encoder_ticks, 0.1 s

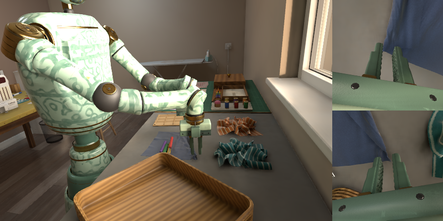R joints 59 3 -60 49 76 -101 -31, 551 -75 35, 1 0 -100, 98 18 0, 17. L joints 40 12 -41 78 72 -122 -1, 489 128 34, -1 1 -100, -98 -19 1, 17. Torso joints 370. Base. Camera 670 -792 454, -28 90 -33, 96 27 -8
2716,2085,1367,2609,2916,901,1697,17,2505,2181,1580,2930,2871,660,2041,17,370,0,0,2048

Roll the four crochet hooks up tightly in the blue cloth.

2722,2103,1375,2661,2946,842,1738,17,2513,2183,1587,2965,2913,601,2088,17,370,0,0,2048
